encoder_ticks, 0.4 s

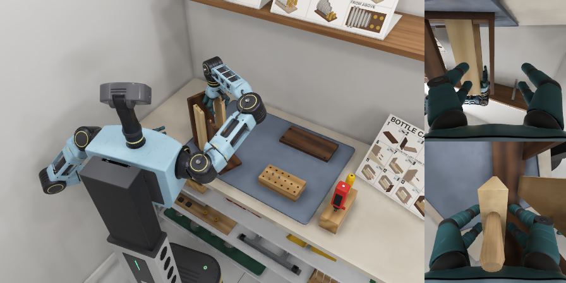R joints 113 27 -103 84 -70 90 92, 508 -107 227, 0 0 -100, -79 61 0, 42, tips 18 -29 131, 19 29 131, -19 29 131, -19 -29 131. L joints -41 41 -17 140 -120 -5 46, 363 90 118, 81 -59 0, 59 81 0, 86, tips 19 51 131, 19 -51 131, -19 -51 131, -19 51 131. Torso joints 714. Base. Camera -655 -645 1291, 63 32 -71, 37 -92 -8
3334,2360,874,3000,1257,3074,3091,42,18,-29,131,19,29,131,-19,29,131,-19,-29,131,1576,2509,1853,3639,684,1987,2568,86,19,51,131,19,-51,131,-19,-51,131,-19,51,131,714,0,0,2048

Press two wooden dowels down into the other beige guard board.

3310,2363,860,3013,1238,3044,3095,42,18,-29,131,19,29,131,-19,29,131,-19,-29,131,1579,2501,1856,3639,686,1997,2566,86,19,52,132,19,-52,131,-19,-52,131,-19,51,131,713,0,0,2048
